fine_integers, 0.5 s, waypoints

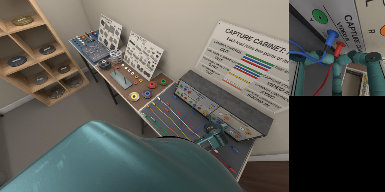R 565 -201 919, 68 -50 -53, -8 -77 63, 7, tips 0 -15 136, 11 6 135, -7 4 136. Base. Camera 82 48 1614, 40 37 -84, 68 -73 0
56498,-20094,91855,22835,2359,9414,719,0,-1528,13613,1056,610,13511,-711,411,13559,0,0,0

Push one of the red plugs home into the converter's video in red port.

57702,-19616,91599,22199,4593,15287,2143,0,-1928,13614,1511,926,13610,-1660,970,13697,-5,0,1
